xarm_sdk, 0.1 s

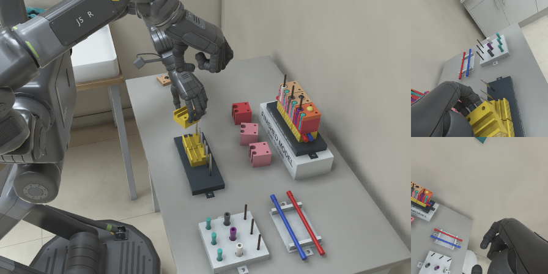R 423 -240 533, 0 0 -100, 100 0 0, 16, tips 17 25 106, 17 68 108, 6 43 74, -10 40 66, -21 39 60. L 388 83 169, 0 0 -100, -57 82 1, 51, tips 15 -14 124, 21 -80 125, 4 -79 126, -13 -79 121, -28 -76 109. Base. Camera 381 -965 1037, 5 73 -68, 100 -7 -1
right.set_servo_cartesian([423.5, -240.4, 533.4, -179.9, 0.0, 90.1])
right.set_gripper_position(139)
right.move_thumb(16.9, 25.2, 106.0)
right.move_index(17.0, 68.4, 107.7)
right.move_middle(6.3, 43.5, 74.1)
right.move_ring(-9.9, 40.2, 66.0)
right.move_little(-20.8, 39.0, 59.8)
left.set_servo_cartesian([388.1, 83.5, 168.8, 179.7, 0.1, -145.6])
left.set_gripper_position(451)
left.move_thumb(15.4, -13.5, 124.3)
left.move_index(21.2, -79.8, 125.1)
left.move_middle(3.9, -79.2, 125.6)
left.move_ring(-12.7, -78.8, 121.3)
left.move_little(-27.6, -75.6, 108.8)
base.move(0.0, 0.0, 0.0)

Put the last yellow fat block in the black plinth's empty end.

right.set_servo_cartesian([423.5, -240.3, 533.6, -179.9, -0.1, 90.1])
right.set_gripper_position(141)
right.move_thumb(16.8, 25.1, 105.6)
right.move_index(16.9, 67.9, 107.6)
right.move_middle(6.4, 42.8, 74.3)
right.move_little(-20.9, 39.0, 59.9)
left.set_servo_cartesian([400.4, 54.0, 174.0, 179.6, 0.1, -128.1])
left.set_gripper_position(319)
left.move_thumb(14.1, -31.5, 121.4)
left.move_index(21.1, -71.4, 124.2)
left.move_middle(4.1, -71.9, 124.3)
left.move_ring(-12.5, -76.6, 121.8)
left.move_little(-27.5, -75.9, 108.8)
